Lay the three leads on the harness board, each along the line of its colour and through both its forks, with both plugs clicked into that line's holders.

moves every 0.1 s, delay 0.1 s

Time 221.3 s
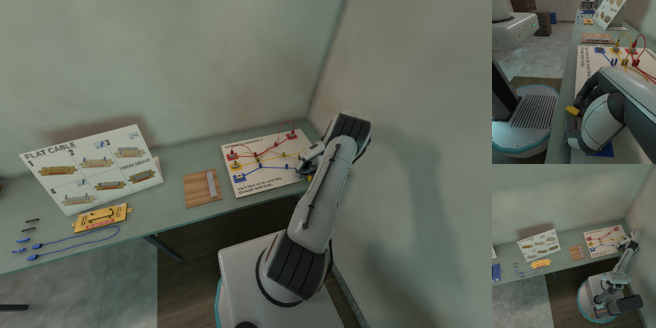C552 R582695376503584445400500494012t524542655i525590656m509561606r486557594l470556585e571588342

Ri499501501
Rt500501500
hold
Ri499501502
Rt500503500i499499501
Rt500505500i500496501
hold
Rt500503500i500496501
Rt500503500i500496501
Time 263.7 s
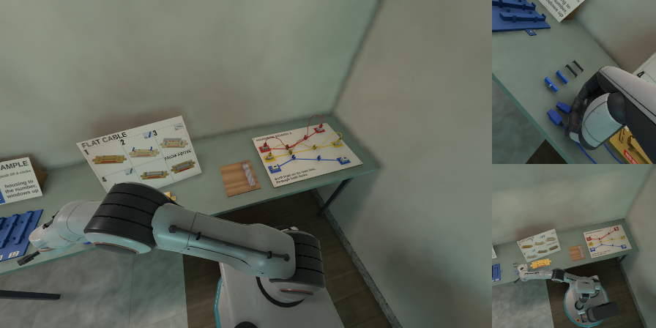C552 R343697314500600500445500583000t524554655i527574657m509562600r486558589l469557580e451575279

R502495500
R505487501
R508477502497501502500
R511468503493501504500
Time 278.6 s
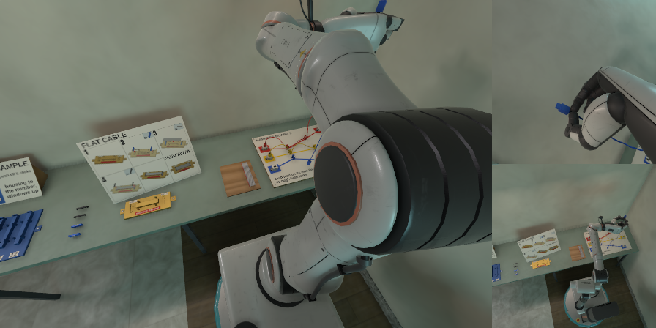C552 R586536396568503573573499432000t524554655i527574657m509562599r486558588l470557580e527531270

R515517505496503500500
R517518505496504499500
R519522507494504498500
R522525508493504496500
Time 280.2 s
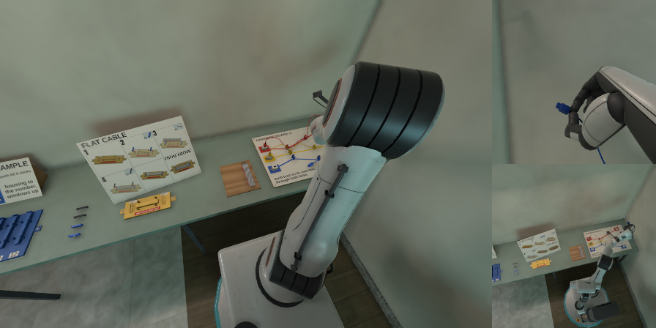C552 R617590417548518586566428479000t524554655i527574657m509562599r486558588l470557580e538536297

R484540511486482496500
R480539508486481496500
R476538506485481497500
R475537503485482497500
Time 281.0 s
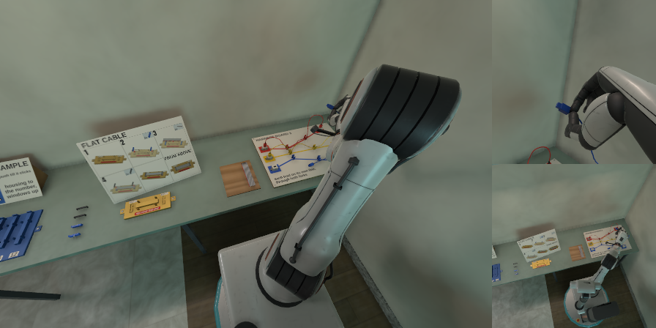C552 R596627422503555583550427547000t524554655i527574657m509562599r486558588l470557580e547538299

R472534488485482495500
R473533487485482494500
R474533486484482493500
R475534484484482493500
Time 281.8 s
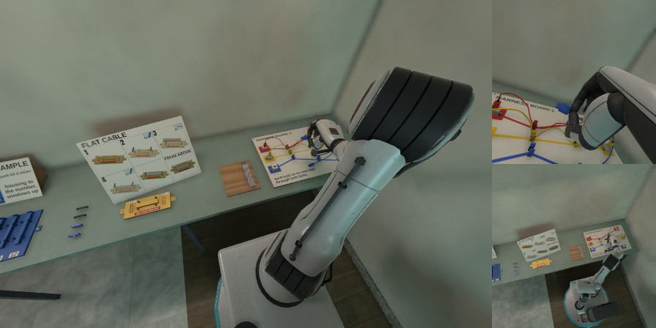C552 R574657409483586548503452588000t524554655i527574657m509562599r486558588l470557580e550539299

R479534480485480488500
R479534479485479487500
R478533478486478486500
R478532478487478486500
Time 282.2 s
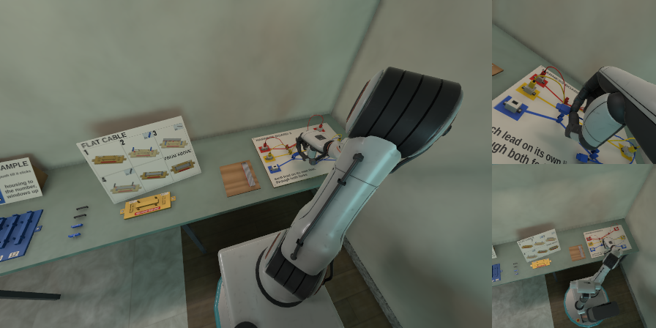C552 R565673398490597522467475591000t524554655i527574657m509562599r486558588l470557580e550540302

R480529479488480487500
R484525481490484490500
R489521485493490495500
R494519491495497500500
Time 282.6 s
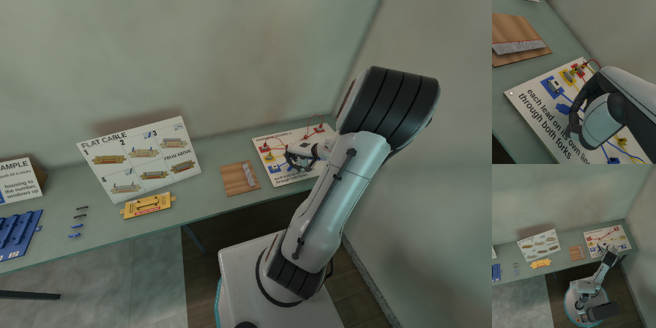C552 R558686388505600504439499579000t524554654i527574657m509562599r486558588l470557580e548541307

R497516495496500502500
R498513498
R499507500499500501500
R500502500
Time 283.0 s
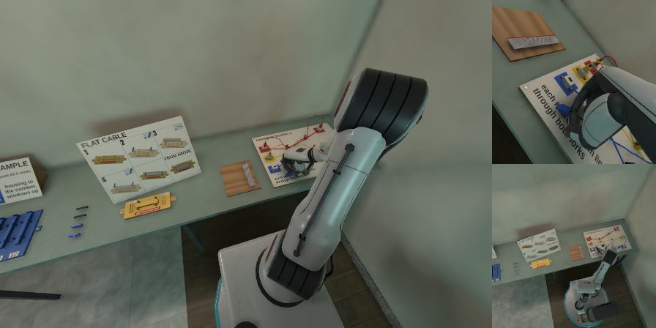C552 R556692385504600499437504578000t524554654i527574657m509562599r486558588l470557580e550544311

hold
hold
hold
Rt501500499i500502499m500500501r499500501l500500501
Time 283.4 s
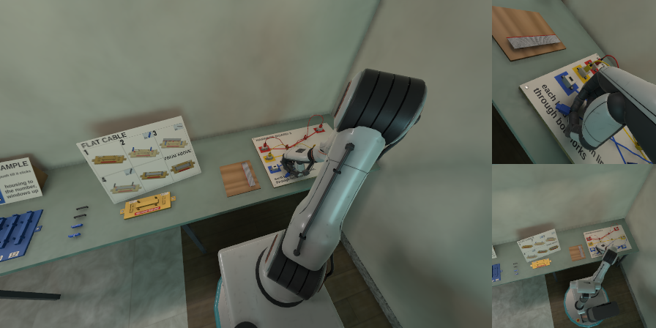C552 R556693385503600498437504578000t524554654i527574657m509562599r486558588l470557580e550544311

Rt500492501i498511500m499500503r499500503l500500502
Rt500487501i497517500
Rt500487501i498515500m500500503r500500503l500500502
Rt501493500m500500503r500500503l500500502
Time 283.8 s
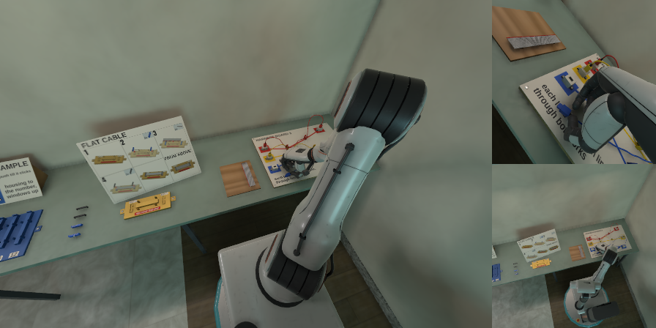C552 R556693385503600498437504578008t524545655i525587657m509562602r486558590l470557582e550544311

Rm500500503
Rr500499502l501499501
Rl501499501
hold
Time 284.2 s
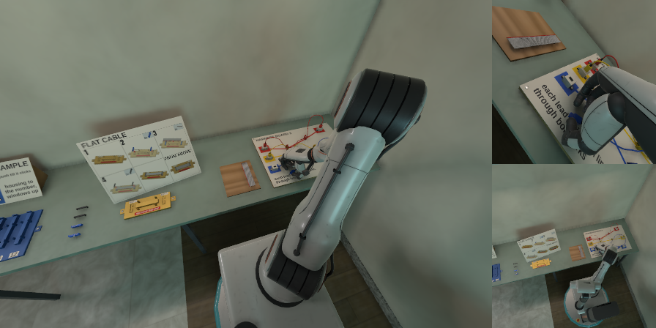C552 R556693385503600498437504578015t525540655i525592656m509562605r486558593l470556584e550544311

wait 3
R500498500
R500495500
R500489500
R500485499500500501500
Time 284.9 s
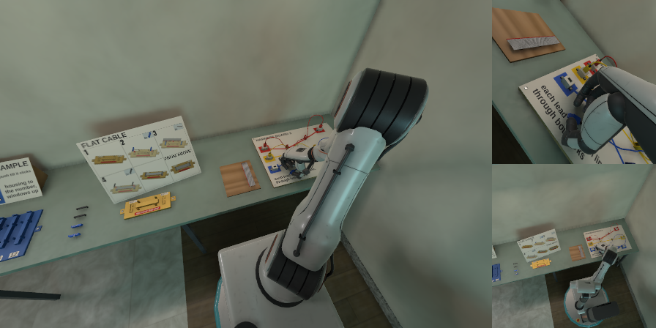C552 R556690385503600498437503578015t525541655i525592656m509562605r486557594l470556584e549543310

R504486499498502507500
R509489499494504514500
R514489498490505520500
R516488498487503524500
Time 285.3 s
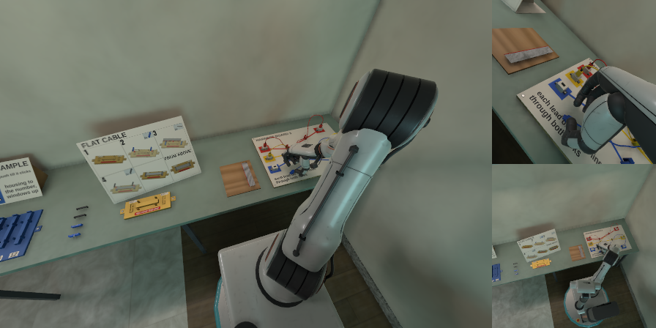C552 R558684385489599493440499580015t525541655i525592656m509562605r486557594l470556584e551543309

R517487498485499523500
R516490498483496519500
R511499498485496513500
R507507498490496508500
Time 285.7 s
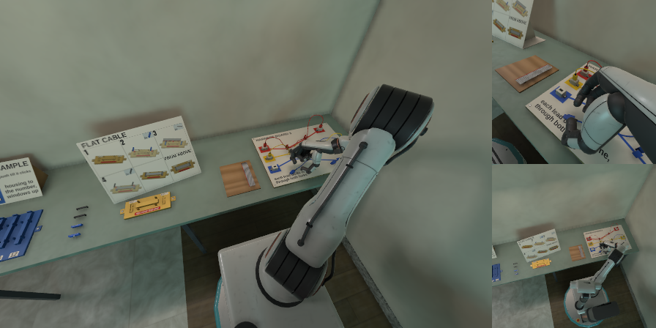C552 R563678383460586470439499579015t525541655i525592656m509562605r486557594l470556584e566557319

R503507499495497504500
hold
hold
hold
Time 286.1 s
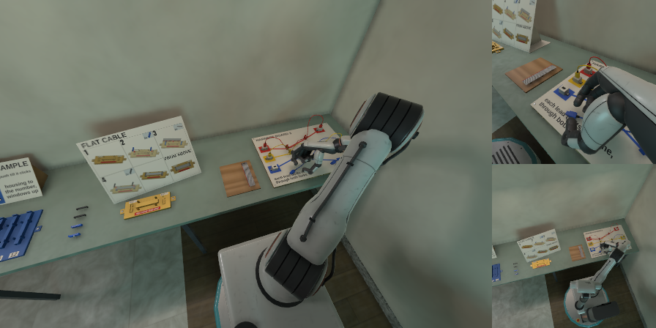C552 R564680382457583465436500577015t525541655i525592656m509562605r486557594l470556584e568561322

R495513503500501500500
R491525505501503500500
R489527506501503499500
R491523506501503499500
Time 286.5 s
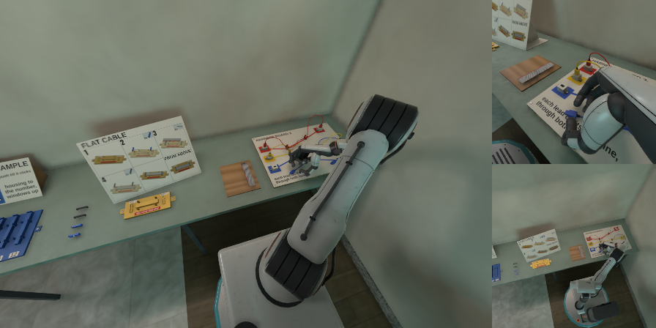C552 R561688384457584466439500579015t525541655i525592656m509562605r486557594l470556584e569564325

R494518504
R498513501500501500500
R500507499
R500503499
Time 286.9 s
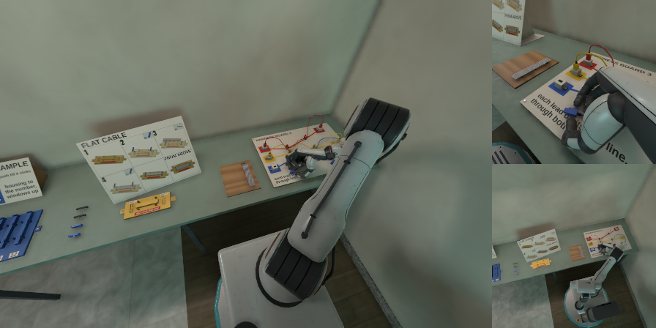C552 R560693386456583467440500580015t525541655i525592656m509562605r486557594l470556584e570567327

Rt499500500
hold
Rt499502500i500498501
Rt499505500i500496501
hold
Ri500495500
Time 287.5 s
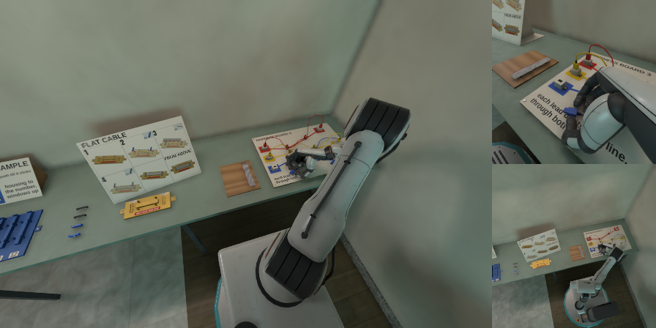C552 R560693386456584467440500580011t525544655i525590656m509562605r486557594l470556584e570567327

Rt499502500i500495500
Rt499502500i500495500
Rt499502500i500495500
Rt499503500i501495500
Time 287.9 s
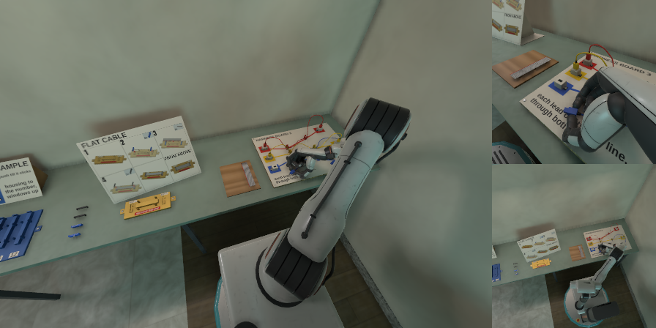C552 R560693386456584467440500580006t525546654i525585656m509562605r486557594l470556584e570567327

Rt499503500i501495500
Rt499499500i500500501
Rt500508497i501492496m500500498r500500498l500500499
Rt501518491i503484490m500500495r500500496l501500496
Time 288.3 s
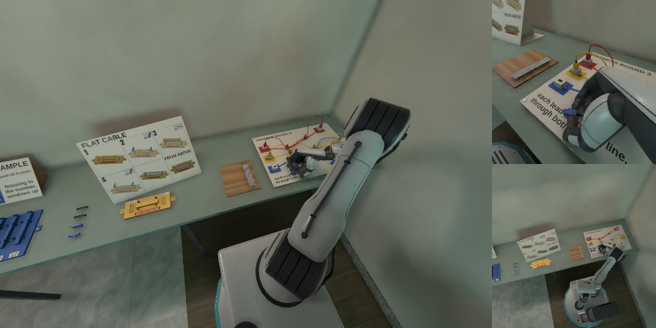C552 R560693386456584467440500580003t525547654i526582657m509562605r486557594l470556584e570567327

Rt503525487i505477485r500500496
Rm500500495r500500496l501501496
Rt503525488i505477486m500500496r500500496l501501496
Rm500500496r500501496
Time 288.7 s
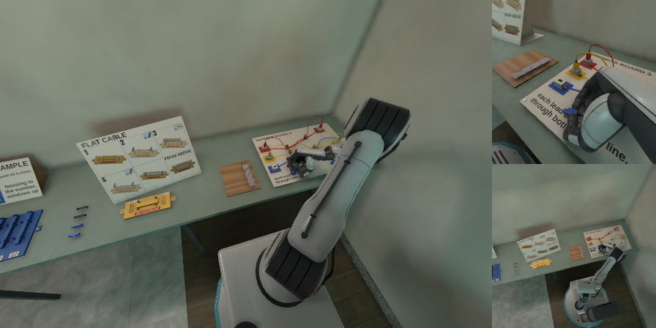C552 R560693386456584467440500580001t526549653i526581656m509562600r486557589l470556580e570567327

Rm500500496r500501496l500501497
Rt502525487m500500496r500501496l500501497
Rm500500496r500501496l500501497
R500501500m500501496r500501496l500501497
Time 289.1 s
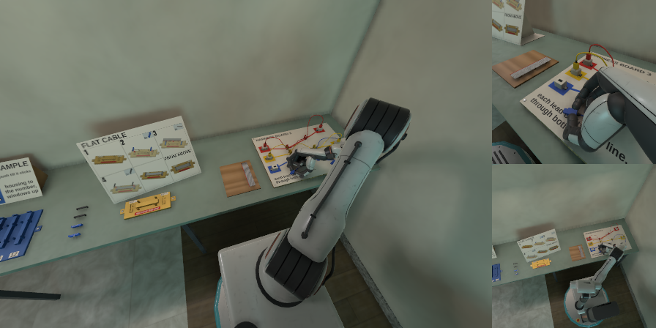C552 R560693386456584467440500580001t526549654i526581656m509562594r486558584l470557576e570567327

R501495502501500499500
R503488504502500498500i505476485m500502498r499502498l500501498
R507478506504500497500t502521489i504479487m500502498r499502498l500501498
R510471508505502497500t501517492i503483490m500501497r499501497l500501498
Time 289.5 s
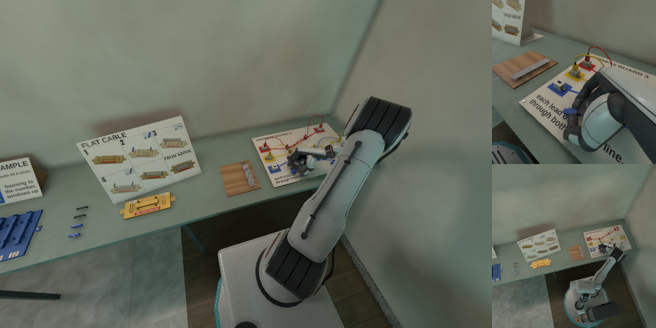C552 R561690387458585469440500580002t525549654i526581656m509564590r486559580l469559572e568563325

R516463513509508501500t501513495i502487493m500501497r500502497l500501498
R522458517512514507500t501511495i502489494r500502499l500501499
R526456519515519512500t501514494i503486493m500500501l500500501
R526457520517522515500t502516493i503484491
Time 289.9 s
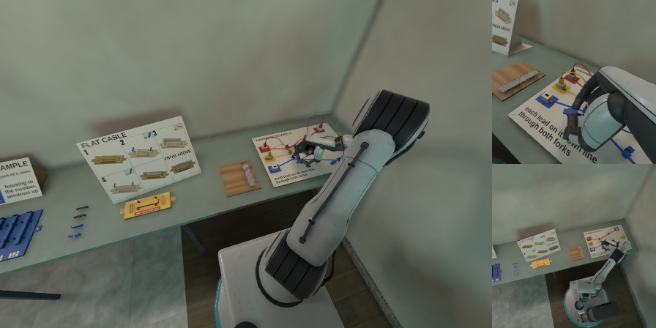C552 R568673395451587489453485587002t525549654i526581657m509565587r486561578l468560570e569556316

R527459521518523516500t502519491i504482489r500500501l501499501
R528460522519523516500t502521489i504479487
R529462523519522515500t503524488i505477486
R530464524519521513500t503525487i505476485
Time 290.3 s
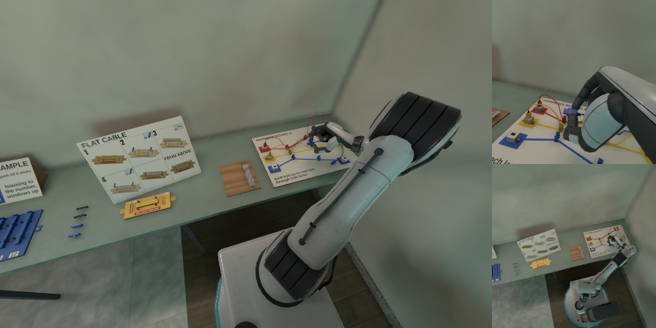C552 R580653407437571531490454588002t525549654i526581657m509564588r486561579l468559572e572554310

R531468525519519511500
R533469526519519510500i505476484
R534470527519519508500
R534470527520519507500
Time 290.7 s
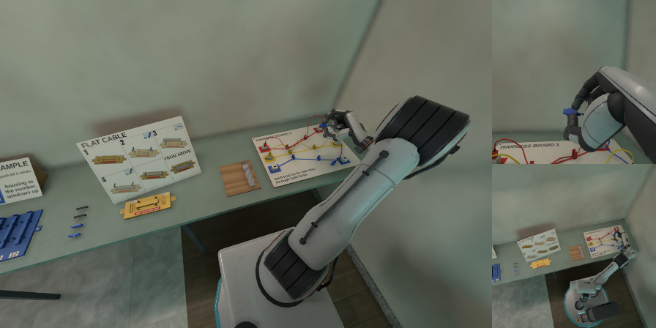C552 R592639418440552561518435574002t525550654i526581657m509564588r486561579l469559572e574556310

R534470528520519506500
R533470528519519505500
R533469526519519503500
R534468523519519502500
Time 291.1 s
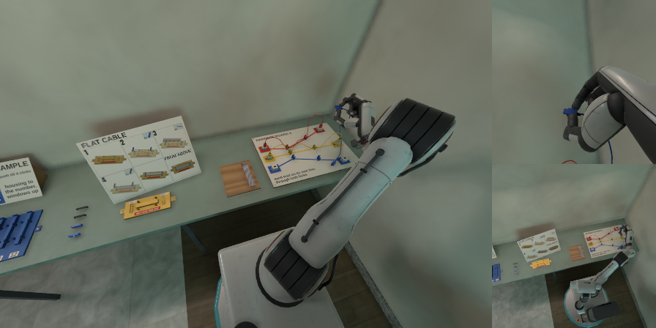C552 R608624431458527587541420545002t525549654i526581657m509564588r486561579l469559572e575560315

R534466519520520502500
R533464514520520502500
R533462508519521502500
R531459504519521502500
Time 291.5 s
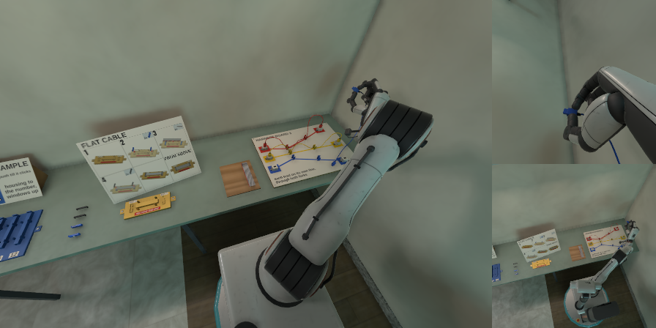C552 R627604441488497599550413503002t525549654i526581657m509564588r486561579l469559572e574565323

R525457496519521503500
R518455488518522504500
R505454478515521506500
R494456471513520507500
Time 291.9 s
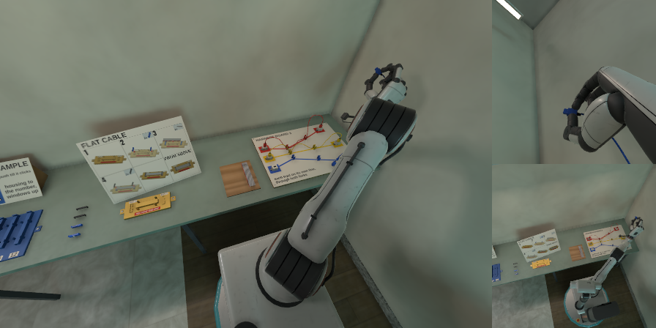C552 R639586438516475595549418470002t525549654i526581657m509564588r486561579l469559572e569565325

R487457467513519508500
R484460467513519509500
R482462467513518509500
R478462467513517510500
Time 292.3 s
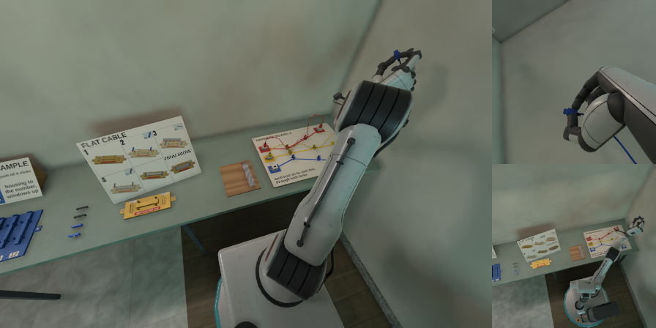C552 R636566424545462581545432443002t525549654i526581657m509564588r486561579l469559572e556552321

R472464469513515511500
R466467471513514513500
R461471473513512515500
R456473475513510516500
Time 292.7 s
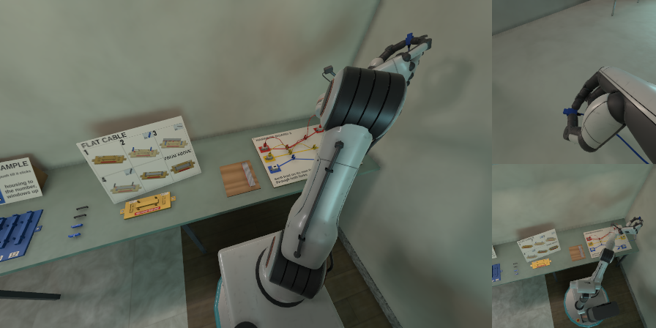C552 R626551409568460561540451422002t525549654i526581657m509564588r486561579l469559572e542543312

R454476476513507518500
R454477477512505520500
R453479477512503523500
R451482478511501524500
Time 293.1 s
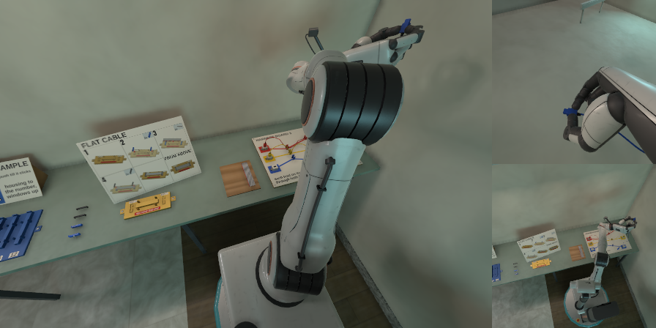C552 R607540397584471546540477411002t525549654i526581657m509564588r486561579l469559572e531536301

R450486480507496517500
R450490481503491509500
R456494482501489504500
R462496485500489501500
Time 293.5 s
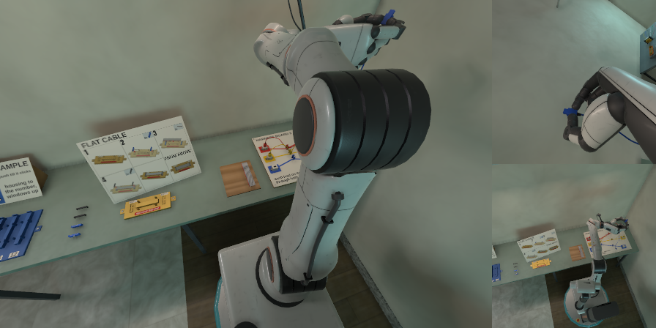C552 R583534387586489550551499414002t525549654i526581657m509564588r486561579l469559572e525531281

R469497489500491500500
R475498492501493500500
R482499494501495500500
R488499496500496500500
